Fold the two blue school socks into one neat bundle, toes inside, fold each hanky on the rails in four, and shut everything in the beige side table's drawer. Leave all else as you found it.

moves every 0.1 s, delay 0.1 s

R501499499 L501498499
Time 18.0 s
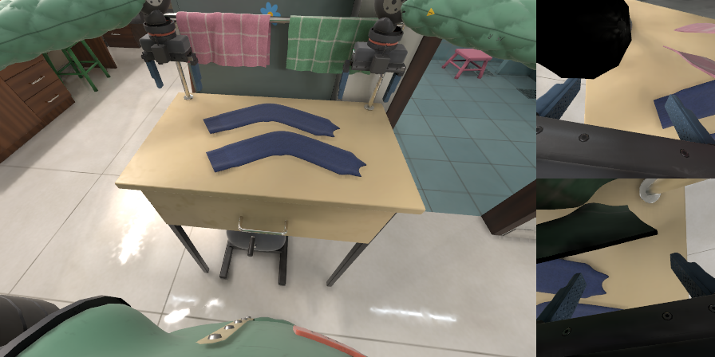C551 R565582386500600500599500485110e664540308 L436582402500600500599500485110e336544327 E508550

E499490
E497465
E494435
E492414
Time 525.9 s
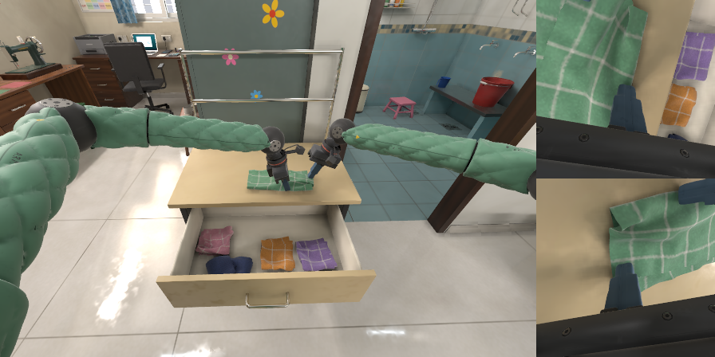C540 R542639417461592501408461497000e651570326 L519640400530595500501500400000e389553355 E500539

L500500498
L500500498
L500501499
hold
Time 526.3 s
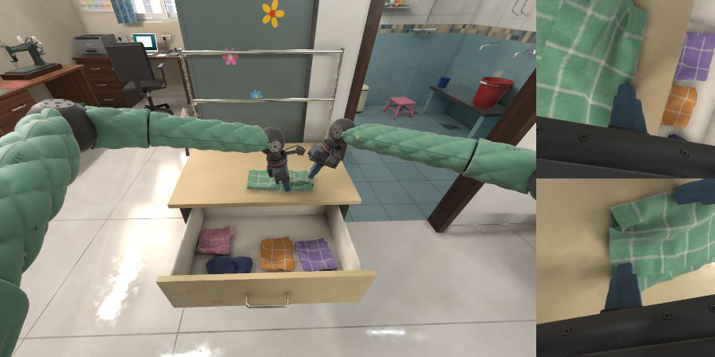C540 R542639417461592501408461497000e651570326 L519640400530595500501500400000e389553356 E500539

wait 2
R499499499
hold
R499500499
hold
R498500499
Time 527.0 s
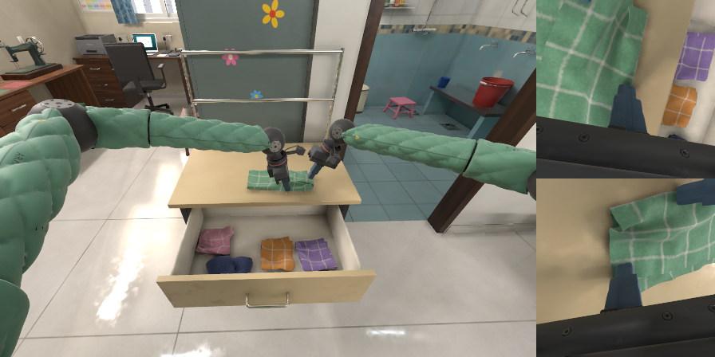C540 R542640417461592501408461497000e651571326 L519640400530596500501500400000e389553356 E500539

hold
R498500499
L499500499
R498500500
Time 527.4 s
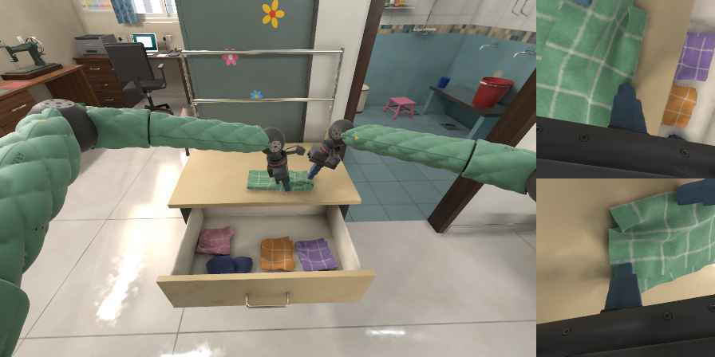C540 R542640417461592501408461497000e651571327 L519640400530596500501500400000e389553356 E500539

R498499502
R497500503 L499501499
R497500504
R496500505
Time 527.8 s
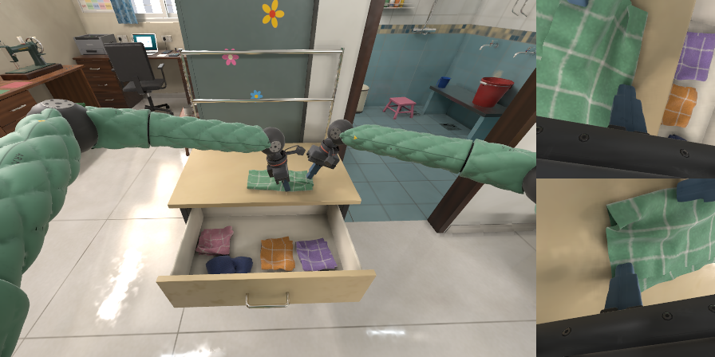C540 R541640419461592501408461497000e649571328 L519640401530595500501500400000e389553356 E500539

R496500506
R496500506
R497499506
R497499507
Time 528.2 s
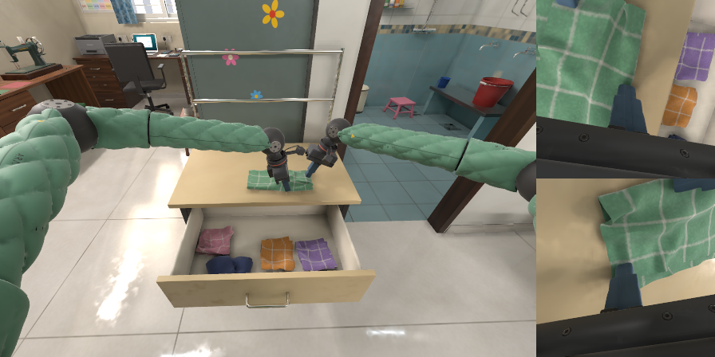C540 R540640422461592501408461497000e647572330 L519640401530595500501500400000e389553356 E500539

R497499507
R496499506 L499500499
R496499506
R496499506
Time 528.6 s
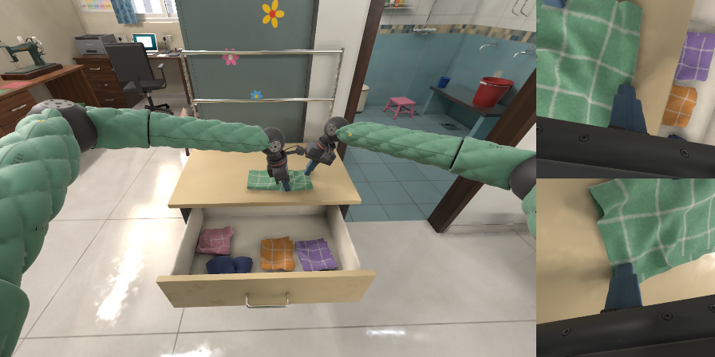C540 R539640425461592501408461497000e645572331 L519640400530595500501500400000e389553356 E500539

R497498505 L500501499
R497498505
R497499505 L499500499
R498499503
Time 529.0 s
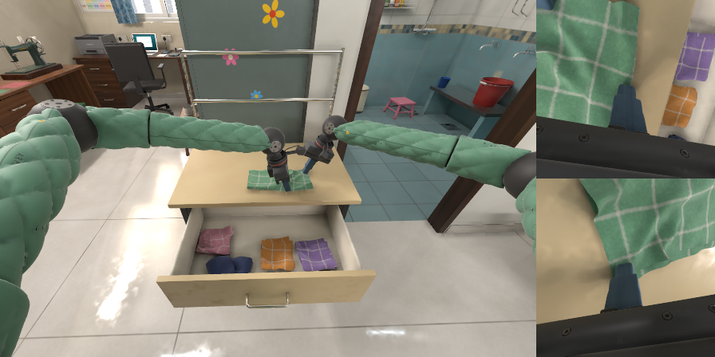C540 R538640427461592501408461497000e643572333 L519640400530595500501500400000e389553356 E500539

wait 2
L499501499
R499498499 L499500499
R500495499501499499500 L499496499
R501490499501498498500 L498491499
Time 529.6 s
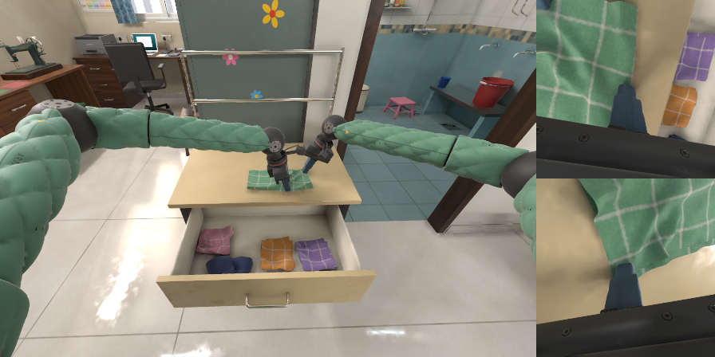C540 R538640428461592501408461497000e643572333 L519640400530595500501500400000e389553356 E500539

R502483499501497497500 L497484498499500500500
R504479499502496497510 L495479498499499500510
R508478498502493496506 L492478500499494502506
R512480497502491495507 L489481502498489505508e504488501
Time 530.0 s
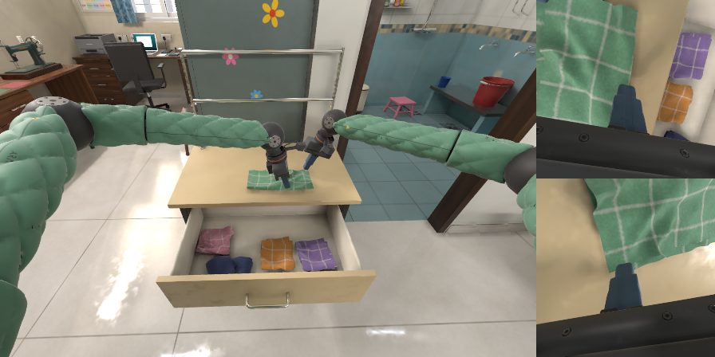C540 R540634427464593501407465491000e644567333 L518634400529596500503499400000e387550354 E500539

R516482496503490495500 L486485503497486506500e505486501
R519484495503490495506 L483487504496485506507e503486500
R521485493503489494500 L481488506497485506500e502490500
R522485492503489494504 L480489507497484507503e502491500
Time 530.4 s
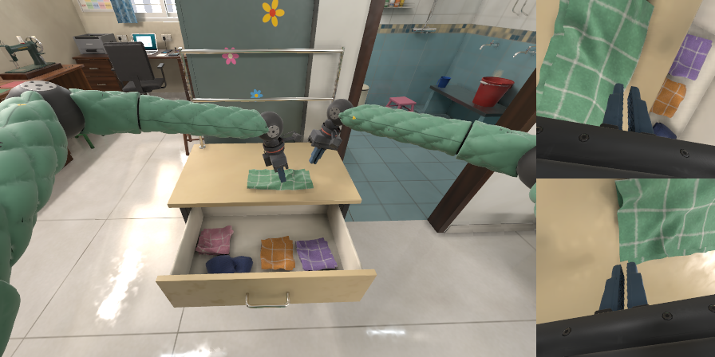C540 R547627426471596500407472476006e647562330 L512628402521598501523496403008e386541354 E500539

R522487492503490495500 L480492505497484507500e504494501
R523488491503489495500 L481493506497484507503e505493501
R521487491504488495500 L484494505497485505500
R521486491504487495503 L486496505498485504500
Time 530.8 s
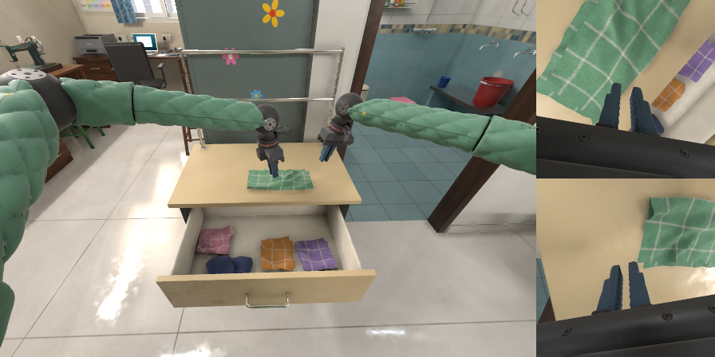C540 R557622423479598500410480460010e652559326 L504625405512599500545495411014e386537353 E500539

R520486490504485495500 L486497505499485504500
R519486488504485495500 L487497505499485503505
R519486487504485495500 L489497505499485502500
R519486486505484495504 L489497505499484503503e505498502
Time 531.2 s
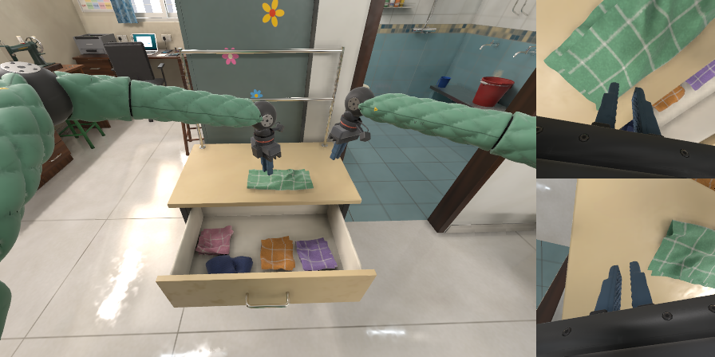C540 R565617418485599503420490441013e658556320 L499624408507600500564496423019e385535352 E500539

R519487485505484495500 L489497505500485503500e506496502
R519488484504484495500 L490497505500485503500
R519488483504484495500 L490498504499485502500
R519487484504484495504e510494488 L490498504499484502505
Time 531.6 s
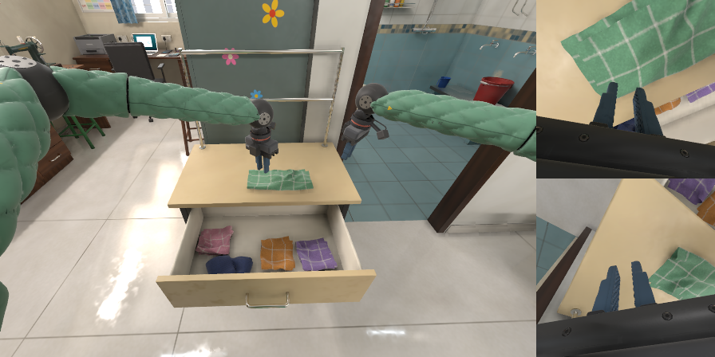C540 R574612413491599506435499424017e664553313 L495624410503600500580498440022e385532352 E500539

R519488483504484495500 L490499504500485502500
R518489482504484496500 L492498504500485502500
R519491480504484496500 L492500504499485501500
R519489481504484496500 L493499504500486500505
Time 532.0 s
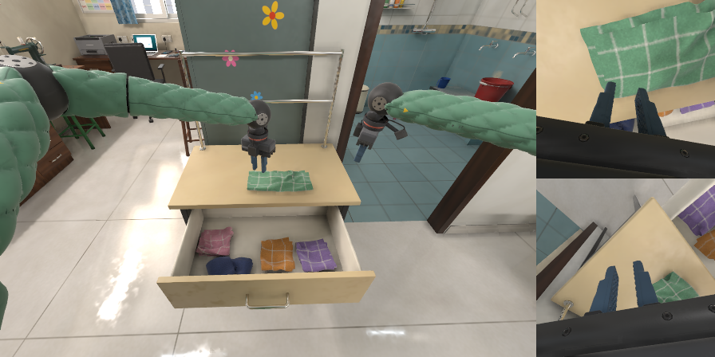C540 R582609406495599511455508411021e671552304 L491625412500600500591500459027e385533352 E500539

R518489480503484496500 L493501503500486500500
R517489478503484496504 L493501503500486500500
R517490477503484496500 L493501503500486500500e506503502
R517491477503485496500e511499480 L494501503500487500503
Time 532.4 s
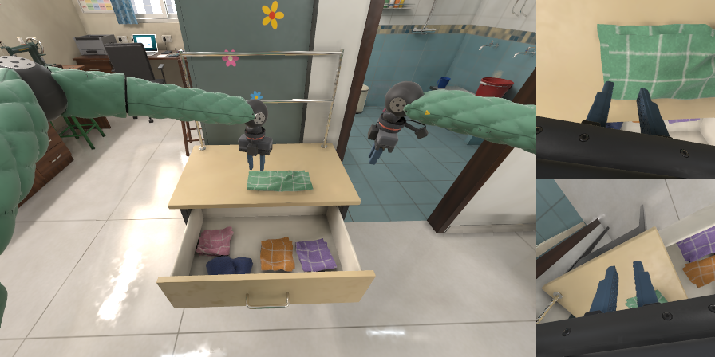C540 R590605397498599515478515404024e677552294 L489626414500600499598500478032e384532352 E500539

R516492478503486496500 L495501503500488500500
R513491481503488497500 L496501502500489500500
R509496485502491498500 L496504500500492500500
R507496489501493498500 L497501501501495500500
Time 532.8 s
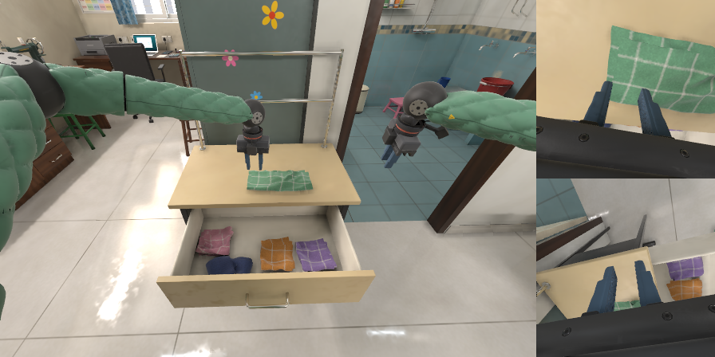C540 R596603389499598520497520402025e682551284 L487627416500600499600500495035e384532352 E500539

R503497494 L498500500501497500500
L499499499500499500500
hold
hold
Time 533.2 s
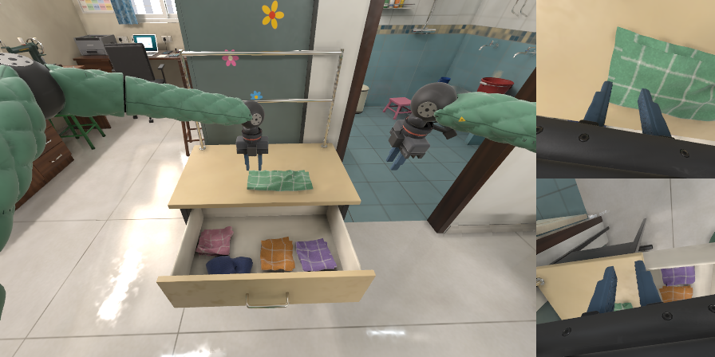C540 R597602387500598520502520402025e683551282 L487627416500600500600500499035e384532352 E500539

L500502500
L500506500500500500503
L500510501
L500512501
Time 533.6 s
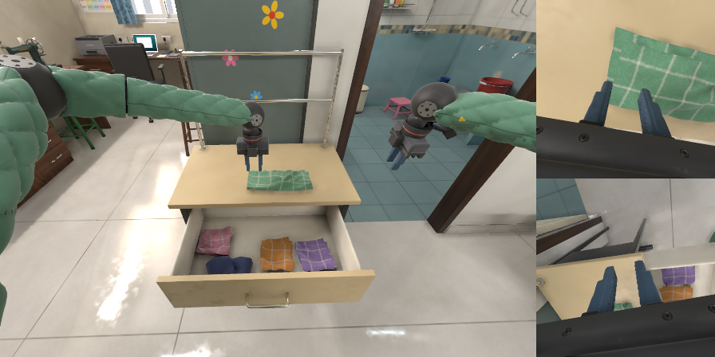C540 R597602387500598520502520402025e683551283 L487629416500600499600500499035e385534353 E500539

L500513501
L500514500
L500513500
L499513499e508511505
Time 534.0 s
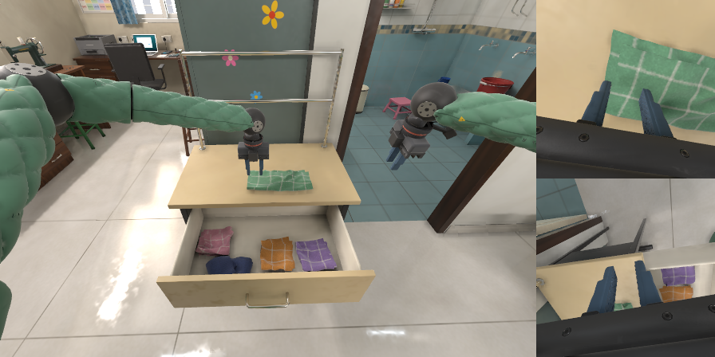C540 R597602387500598520502520402025e683551282 L487636417500600499600500499038e386538354 E500539

L499510499e507509504
L499509499e507509504
L499505499
hold
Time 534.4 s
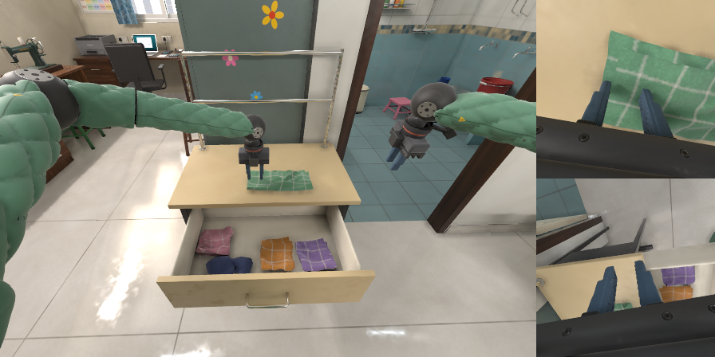C540 R597602387500598520502520402025e683551282 L487640417500600499600500499038e387539354 E500539

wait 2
L499500499
L499501499
L499502499
L499502499
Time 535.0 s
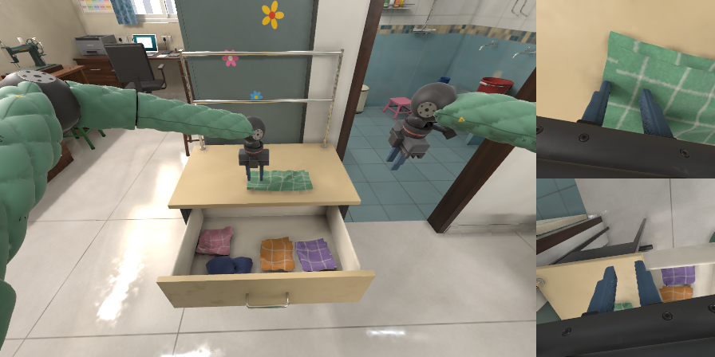C540 R597602387500598520502520402025e683551282 L487641417500600499600500499038e387540354 E500539

L499502499
L499502499
hold
hold
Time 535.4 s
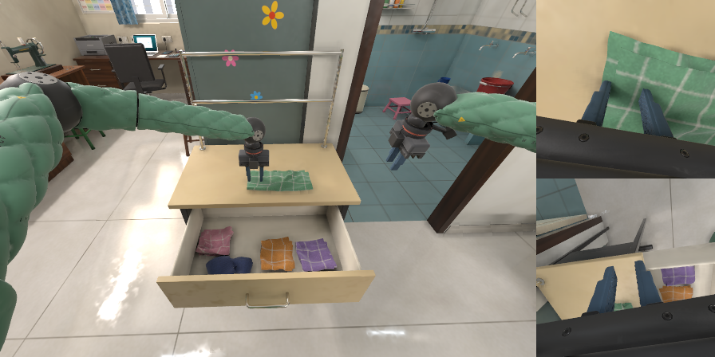C540 R597602387500598520502520402025e683551283 L487642417500600500600500499038e387540355 E500539

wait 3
L500502499500500500495
hold
L501501499500500500490
L501501499
